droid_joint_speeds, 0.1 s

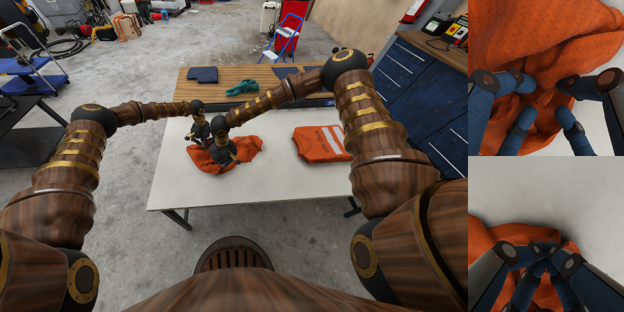R joints 18 97 -120 110 86 -59 10, 562 9 119, 0 0 -100, 16 99 0, 0, tips 0 -10 179, 7 0 183, -1 10 181, -12 2 181. L joints 24 82 -114 73 89 -65 -39, 776 125 45, 0 0 -100, -1 100 0, 41, tips 0 30 179, 30 0 178, 0 -30 179, -30 0 179. Torso joints 424. Base. Head -5 55. Camera 111 -6 837, 57 -5 -82, -9 -100 0

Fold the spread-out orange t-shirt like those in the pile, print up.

[0.00, 0.00, 0.00, 0.00, 0.00, 0.00, 0.00, 1.00, 0.000, 0.000, 0.000, 0.000, 0.000, 0.000, 0.000, 0.000, 0.000, 0.000, 0.000, 0.000, 0.00, 0.00, 0.00, 0.00, 0.00, 0.00, 0.00, 0.83, 0.000, -0.020, 0.000, -0.020, 0.000, 0.000, 0.000, 0.020, 0.000, 0.020, 0.000, 0.000, 0.000, 0.000, 0.000, 0.00, 0.00, 0.00]
